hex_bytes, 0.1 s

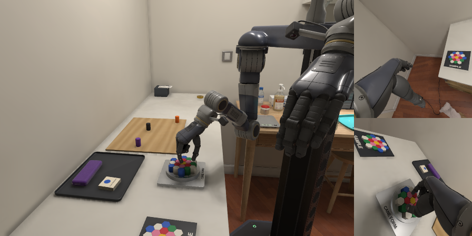R 35 444 773, -2 100 -1, -93 -2 -37, 19, tips 15 23 124, 15 71 126, 6 43 73, -10 41 64, -21 39 58. L 214 169 373, 0 100 0, 79 0 62, 96, tips 15 12 123, 21 -106 124, 4 -106 125, -13 -107 122, -28 -104 102. Base. Camera 522, 0 34 94, 100 1 0

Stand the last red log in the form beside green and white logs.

7F87ED733800800800CD8800800800800800800800800800800800800800800800800800800800800800000800800800800800800800800800800800800800800800800800800
